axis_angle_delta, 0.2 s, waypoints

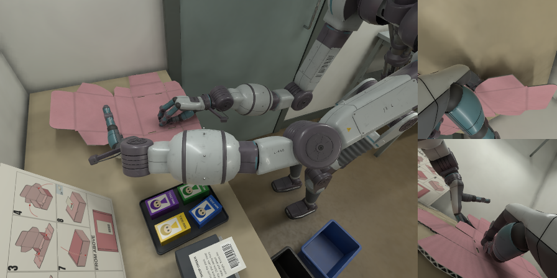R 826 -103 815, 79 7 -61, 61 5 79, 0, tips 22 61 150, 31 71 156, 6 65 153. L 1007 -48 896, 24 -96 13, -4 12 99, 119, tips 22 14 152, 30 -131 153, 6 -133 154. Base. Camera 892 565 1474, -24 -62 -75, -96 28 7

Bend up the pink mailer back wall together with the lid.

right position: 0.3 0.0 -0.9; rotation: -0.46 0.88 -0.16 0.5; thumb: 0.3 1.6 -0.9; index: -0.1 -2.3 -0.9; middle: 0.1 -0.8 -0.4
left position: 0.1 0.1 -0.3; rotation: -0.83 0.56 -0.05 0.2; thumb: 0.0 0.0 0.0; index: 0.0 0.1 0.1; middle: -0.1 0.2 0.0
base: 0.0 0.0 0.0
